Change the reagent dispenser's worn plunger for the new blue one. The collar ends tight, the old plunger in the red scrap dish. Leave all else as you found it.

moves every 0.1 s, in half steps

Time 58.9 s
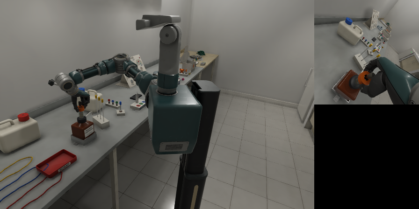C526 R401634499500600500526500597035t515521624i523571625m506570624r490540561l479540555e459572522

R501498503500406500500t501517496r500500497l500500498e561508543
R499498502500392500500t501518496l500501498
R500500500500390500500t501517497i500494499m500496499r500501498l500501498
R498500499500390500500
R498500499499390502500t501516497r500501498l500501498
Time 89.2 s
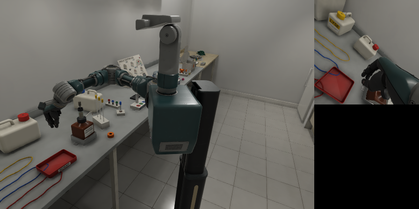C526 R387631452502600504409500542010t515534625i524559627m506559626r490541562l479540556e447585513

R518410563472492511500t500480500i499518499m500521499r500500502l500499503
R523422584464488514500i499512499r500500502
R527444601457486517500i500505499r500500502
R530466610450484517500r500500502l500500501
R532486616447482516500
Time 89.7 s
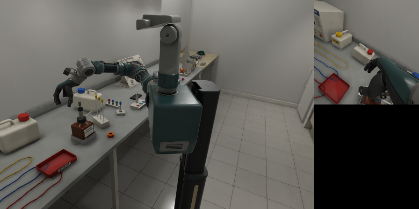C526 R392614471491596474406501533050t515514625i524579626m506579625r490541565l479539559e482585535

R532500617447484516500r500499501
R529510614447486514500
R524518610451486511500
R521526596455488510500
R517530577462490509500
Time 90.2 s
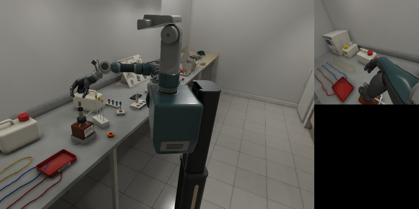C526 R400616503488569428402501517051t515514625i524580625m506580625r490540566l478539559e511585540

R512526552474492505500
R509520527484494502500
R505512508
hold
R503498497500500500500
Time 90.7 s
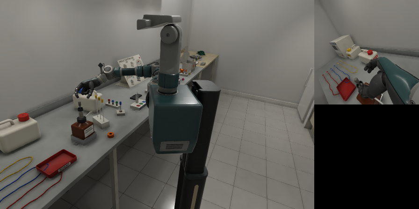C526 R401620511489558419401500513051t515514625i524580625m506580625r490540566l478539559e512586540

hold
hold
R501502492t500502500i500498500m500499500
R501504487t500505500i500495500m500495500
R499510480t500505500i500495500
R499514474t500505500i500495500m500495500
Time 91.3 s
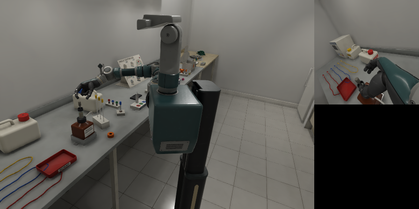C526 R401621509489558419401500513043t515518625i524576625m506576625r490540566l478539559e512586540

R499516470t500504500i500495500m500495500
R497518469t500505500i500495500m500495500
R497518469t500505500i500495500m500495500
R498516471t500505500i500495500m500495500
R499514476t500505500i500495500m500495500
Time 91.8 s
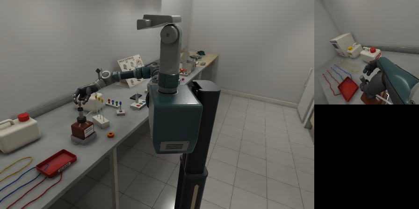C526 R400626501489558419401500513028t515525625i524568625m506568625r490540566l478539559e510586540

R499510480t500505500i500495500m500495500
R501506486t500506500i500495500m500495500
R502504490t500505500i500495500m500495500
Rt500506500i500495500m500495500
R501498496t499506500i500495500m500495500
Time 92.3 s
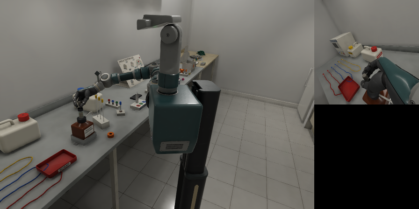C526 R399629498489558419401500513012t516533625i524560626m506560625r490540566l478539559e509586540

Rt499506500i500495500m500495500
Rt500501499i500494500m500495500
Ri500494500m500499500
Rt500507498i499499499m500498499
Rt501514497i499498498m500497498r500500498l501501499
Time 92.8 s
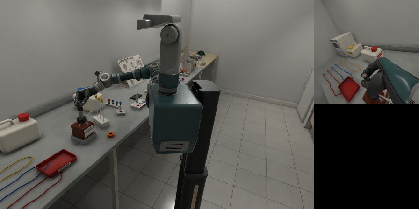C526 R399629498489558419401500513005t515534625i524553626m506556625r490540566l478539559e509586540

Rt502518495i498497498m499494497r500500497l501501497
Rt501517495i499495498m499493497r500500497
Rt501515495m499492496r500500497l501500497
Rr500500497
Rr500500497l500500498
Rt501511496i499497498m500494497
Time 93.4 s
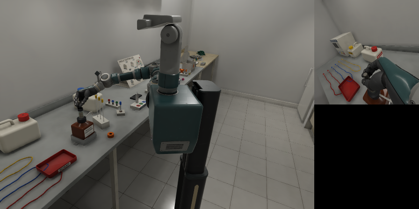C526 R400629498489558419401500513001t515538625i523553624m506556625r491540560l479539554e509586540

Rt500504499i500499500m500498499r500500501l500500501
Rt500499500i500501500m500501500
Rt500499500i500502500m500502500
Rt500499500i500502500m500502500
Rt500499499i500503500m500503500
Rt500495499i500506500m500505500r500500501
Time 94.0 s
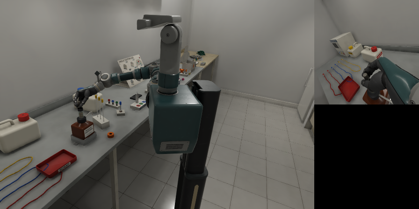C526 R399629498489558419401500513007t515535625i524556625m506558625r491540561l479539556e509586540

Rt500490499i500511500m500509500r500500502l500500502
Rt500491500i500510501
Rt500495500r500500502
Rt500499500r500500502l500500502
Rt500501500
Rr499500502
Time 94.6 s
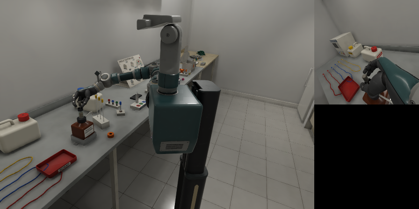C526 R399629498489558419401500513027t515525624i524567625m506567625r491540565l479539558e509586540

hold
R503496499
hold
R502494501
R503492503
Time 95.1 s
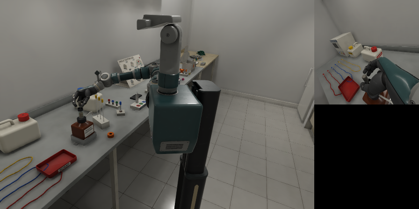C526 R399628499489558419401500513026t515526624i524567625m506567625r490540566l479539559e509586540

R503492503
R504494501
R502496501
R503496499
hold
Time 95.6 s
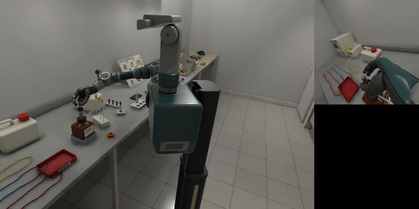C526 R399627500489558419401500513026t515526624i524567625m506567625r490540566l479539559e509586540

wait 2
R503500497t500504500i500495500m500495500
R504500495
R506500496t500504500i500494500m500495500
Rt500504500i500494500m500495500
R505498498t500504500i500494500m500495500
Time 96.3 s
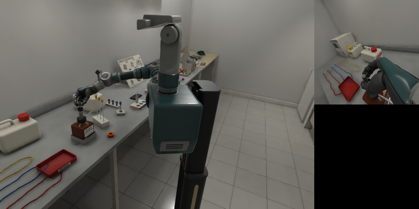C526 R400627499489558419401500513014t515531624i524560626m506561625r490540566l479539559e510586540

R503498497t500504500i500494500m500495500
Rt500499500i500494500m500499500
Rt500502499i500498499m500498499
Rt500508498i499497498m500496498r500500499
Rt501514496i499496498m500494497r500500497l500500497
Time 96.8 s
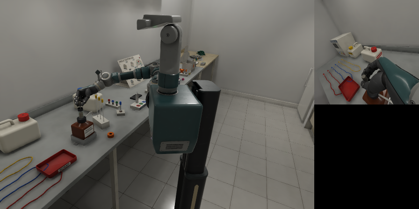C526 R400627499489558419401500513010t515531624i524555626m506558626r490540566l479539559e510586540

Rt502516495i499494498m500493497l501500497
Rr500500497
Rt501514496r500500497l501501498
Rl501500498
Rr500500497l500500498
hold
Rm499492497r500501497l500500498
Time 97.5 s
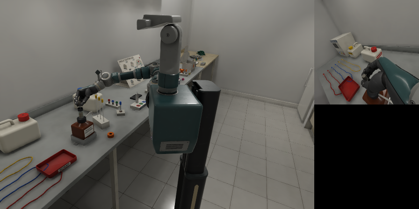C526 R400627499489558419401500513008t516534624i524555625m507558625r490540560l479540554e510586540

R503490497
R503480497r500501498l500501498
R503466499
R501454498
R501446496r500501499l500501499
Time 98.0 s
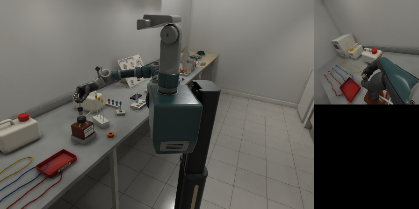C526 R400622499489558419401500513008t516534624i524555625m506558626r490541557l478541552e511585540

R501444496
R501442496
R501442492504500500500r500502499
R496448466518504498500
R489460435532508495500
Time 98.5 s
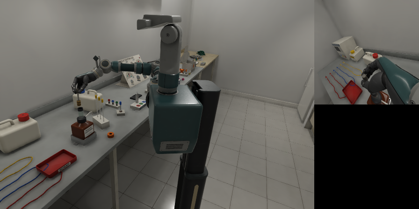C526 R400607497489563423401500515007t516534624i524555625m506558626r490543556l478542551e510584540

R482484414542510493500
R479508406549512491500
R477526405552514488500
R477538405552516488500
R477552405552514488500e360514458
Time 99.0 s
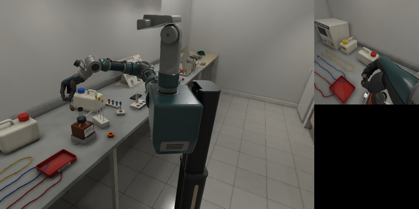C526 R394611474490591459403501526007t516534624i524555625m506558626r490543556l478542551e486587537

R478562403552514488500
R479576406551514485500
R479590410547514484500
R481598417543512484500
R484604421541510484500e398528387
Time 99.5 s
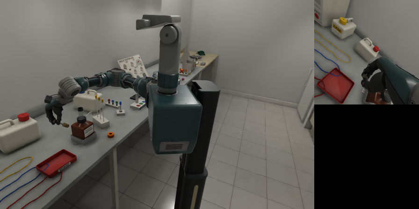C526 R388630453500600499407500537007t516534624i524555625m506558626r490543556l478542551e449593514

R485604423541510484500
R484600425538510485500
R485590434532508484500
R489572446526506489500
R495548464518506492500
